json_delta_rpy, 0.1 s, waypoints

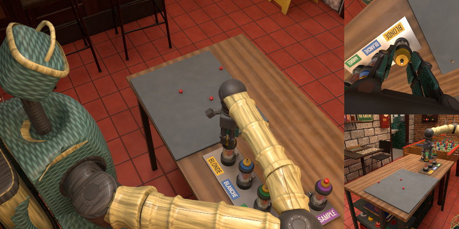R 577 -220 1005, 0 0 -100, 89 45 0, 36. Base. Camera -52 -791 2124, 37 54 -76, 77 -63 -7

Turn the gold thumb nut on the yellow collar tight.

{"arm": {"position": {"x": 0.1, "y": 0.8, "z": -0.2}, "rotation": {"roll": 0.0, "pitch": 0.0, "yaw": 24.7}}, "base": {"forward": 0.1, "left": 0.1, "turn_left": 0.0}}
